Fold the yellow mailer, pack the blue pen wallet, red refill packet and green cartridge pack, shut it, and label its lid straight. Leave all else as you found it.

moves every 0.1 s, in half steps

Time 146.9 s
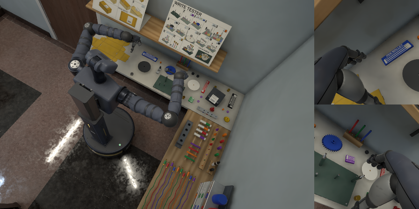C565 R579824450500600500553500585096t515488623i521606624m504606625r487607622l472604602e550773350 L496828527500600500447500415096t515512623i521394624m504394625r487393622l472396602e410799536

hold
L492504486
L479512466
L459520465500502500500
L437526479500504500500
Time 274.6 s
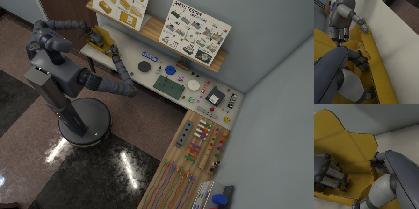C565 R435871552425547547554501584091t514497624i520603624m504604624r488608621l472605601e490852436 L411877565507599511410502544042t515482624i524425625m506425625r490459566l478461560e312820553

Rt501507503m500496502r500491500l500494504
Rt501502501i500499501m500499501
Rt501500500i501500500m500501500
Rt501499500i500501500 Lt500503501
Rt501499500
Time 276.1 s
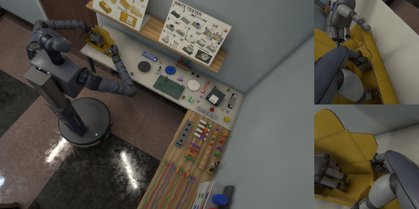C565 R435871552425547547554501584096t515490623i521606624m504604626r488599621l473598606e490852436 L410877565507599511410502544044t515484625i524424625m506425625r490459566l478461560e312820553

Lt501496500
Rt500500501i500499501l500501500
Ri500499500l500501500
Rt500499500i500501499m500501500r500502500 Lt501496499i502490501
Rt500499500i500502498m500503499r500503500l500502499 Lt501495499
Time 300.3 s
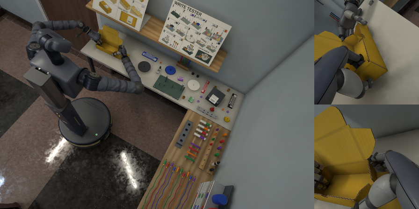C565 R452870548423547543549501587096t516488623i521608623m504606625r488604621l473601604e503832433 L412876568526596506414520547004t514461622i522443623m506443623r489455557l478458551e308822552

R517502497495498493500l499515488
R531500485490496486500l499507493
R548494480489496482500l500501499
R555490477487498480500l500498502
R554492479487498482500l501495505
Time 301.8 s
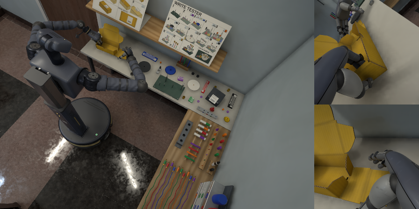C565 R467867539434567534547501588096t515480620i522613621m504614622r487600620l472607600e509815428 L412876568526596505414521547004t514461621i522442623m506442623r489456556l478458550e308822552

Rt500509504i502492504m502492504r502433464l506433491
Rm502494503r503452448l506439462
Rt500503501r502482460l503469456
Rl501495474
Rl500501490
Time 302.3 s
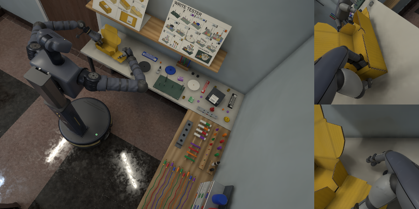C565 R467867539434567534547502588096t516487623i524606624m506607625r490540567l478539563e509815428 L413876567527596505415521547004t513460621i522443623m506440623r489456556l478458550e309822552

Rt499501500l500501497
Rl501500498
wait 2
Rt499502500
hold
Rt499502500
Rt499503501
Rt499504501
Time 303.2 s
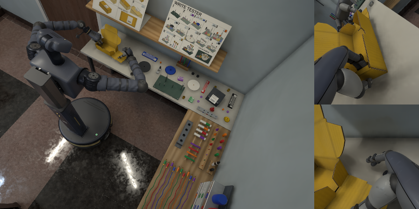C565 R467867539434567534547502588096t516489623i524606624m506607625r490540566l479539560e509815428 L413876567527596505414521547004t513460621i522443623m506440623r489456556l478458550e309822552

Rt499505501
Rt499504501
Rt498501500
Rt498501500
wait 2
L494540499
L494536499495498505500t505480492i500506498m499509496
L496530497t505481492
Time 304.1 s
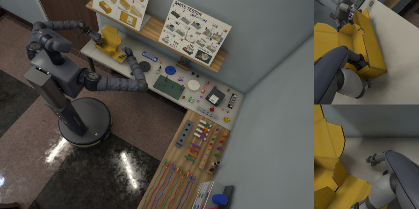C565 R467868539434567534547502588096t516493623i524606624m506607625r490540566l479539560e509815428 L413876567526596504414521547004t513460621i522443623m506440623r489456556l478458550e309822552

L496526497495498503500t504482493m499508497
L496522497495498503500i499505499
L496516497t505483493
L496512497496498501500t505483493
L496508497496496501500
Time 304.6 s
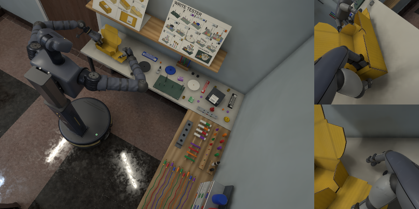C565 R468868540434567534547502588096t515492623i524606624m506607625r490540566l479539560e509815428 L413876567525597504414521546005t513461622i523443623m505440624r489456557l478458550e308822552

Rt500501500
R500502502
Rt501500500
hold
hold
Rt502500500
hold
hold
Rt502501501
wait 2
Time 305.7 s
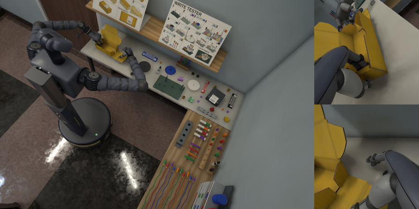C565 R468868540434567533547502588096t515492624i524606624m506607625r490540566l479539560e509815428 L413876567525597504413521545005t513461622i523443623m505440624r489456557l478458551e308821552

L498508500
Rt501500500
Rt500499499
hold
hold
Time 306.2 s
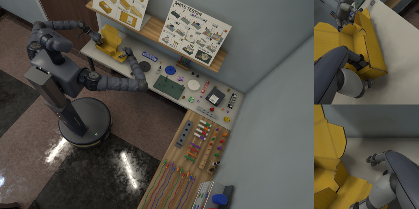C565 R468868540434567534547502588096t518492623i524606624m506607625r490540566l479539560e509815428 L413876567525597503413521545005t513461622i523443623m505440624r489456557l478458551e308821552

Rt499500500
Rt498500500
hold
Rt498500500
Rt498500500
Rt498500500
Rt498500500
Rt498500500
hold
Rt498500500
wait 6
Lt505484494m500507497
hold
Lt505481493i499507497m500510496
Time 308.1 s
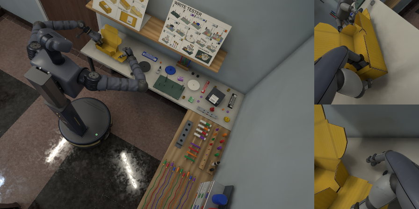C565 R468868540434567534547502588096t515492623i524606624m506607625r490540566l479539560e509815428 L413876567525597504413521545005t513461622i523443623m506440624r489456557l478458551e308821552

Rt499500500
hold
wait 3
Rt500500499
R500500500t500508502i500493501m500495500
R502494498499494494500t500510501i500485501m500488500 L498506500500500502500
